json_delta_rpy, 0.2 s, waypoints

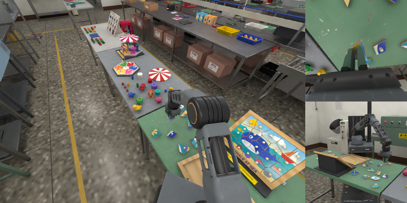R 529 272 84, 0 0 -100, -61 -79 0, 11. Base. Camera 13 197 775, 63 26 -74, 38 -92 0

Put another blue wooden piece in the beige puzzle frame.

{"arm": {"position": {"x": -23.3, "y": -43.0, "z": 0.9}, "rotation": {"roll": 0.0, "pitch": 0.0, "yaw": 9.0}, "grip": 0.00}}
